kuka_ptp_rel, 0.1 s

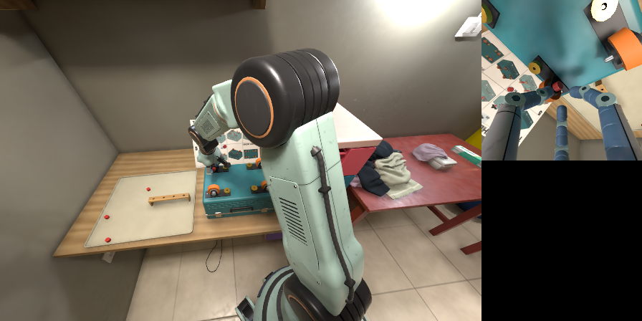R joints 1 17 107 -14 32 -70, 524 -42 233, 29 -14 -95, 18 98 -9, 30, tips 0 -23 147, 20 11 147, -20 12 147. Torso joints 282. Base. Camera 37 160 757, 58 -44 -69, -60 -80 0

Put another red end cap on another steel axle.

PTP_REL {A1 1.05, A2 0.51, A3 -2.53, A4 7.13, A5 3.98, A6 0.25}
